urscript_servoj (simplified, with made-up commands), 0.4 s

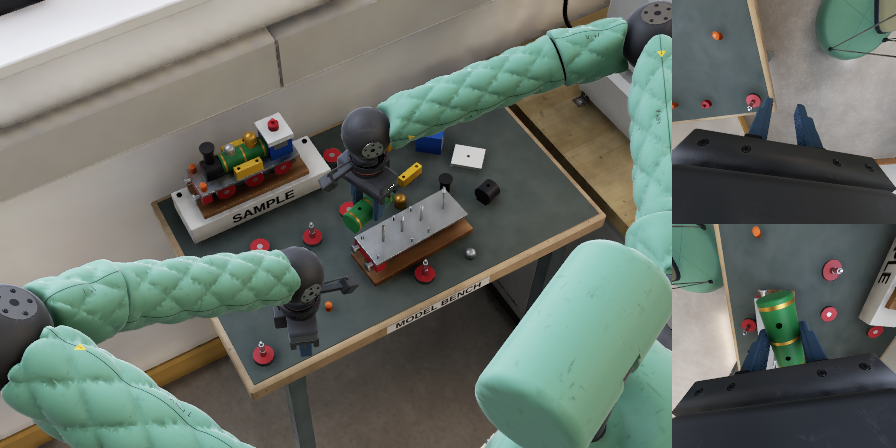R joints 96 55 -109 116 -93 75 -33, 686 -264 176, 0 1 -100, 100 7 0, 40. L joints 115 22 -130 127 92 -53 151, 556 11 173, 1 0 -100, -82 58 -1, 31. Torso joints 803. Base. Camera -73 438 1552, 45 -37 -81, -67 -74 -4
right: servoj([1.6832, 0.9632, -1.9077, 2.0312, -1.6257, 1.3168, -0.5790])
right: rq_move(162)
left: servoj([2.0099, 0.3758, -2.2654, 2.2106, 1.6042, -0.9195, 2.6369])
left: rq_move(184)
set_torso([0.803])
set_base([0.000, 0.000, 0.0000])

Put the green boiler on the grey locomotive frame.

right: servoj([1.6727, 1.1169, -1.9275, 2.0778, -1.6673, 1.3150, -0.4517])
right: rq_move(185)
left: servoj([2.0037, 0.3752, -2.2702, 2.2081, 1.5965, -0.9157, 2.6385])
set_torso([0.807])
set_base([0.000, 0.000, -0.0001])
